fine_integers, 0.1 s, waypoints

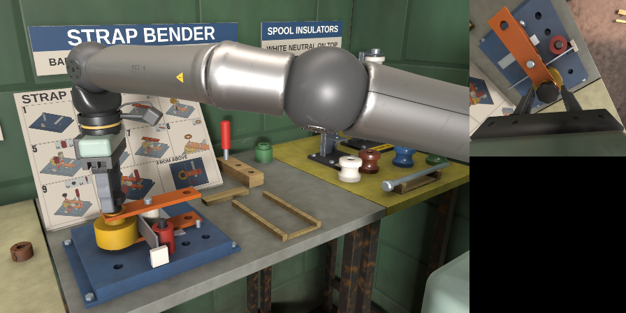R 523 511 123, 0 0 -100, -88 47 0, 53. Camera -101 646 404, 80 -50 -33, -54 -84 -2
52264,51117,12313,16085,-26948,18,5341

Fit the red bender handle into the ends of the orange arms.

52272,51110,12420,19516,-24581,35,5341
